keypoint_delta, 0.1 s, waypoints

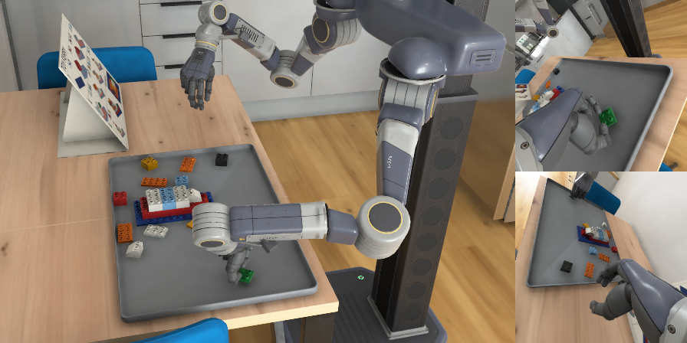R -133 765 1544, 0 100 0, -36 0 -93, 36, tips 15 21 124, 23 73 126, 6 72 126, -10 40 66, -21 39 60. L -19 888 985, 0 100 0, -30 0 -95, 11, tips 18 -29 107, 18 -64 108, 6 -45 64, -10 -42 57, -22 -41 52. Base. Camera 907, 1 54 84, 100 -2 0

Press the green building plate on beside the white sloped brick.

R500500501499500496502500504t500500500i500500500m500500500r500500500l500500500 L487491539503501511496501490t501491496i502510496m500500500r500500500l500500500 B500500500
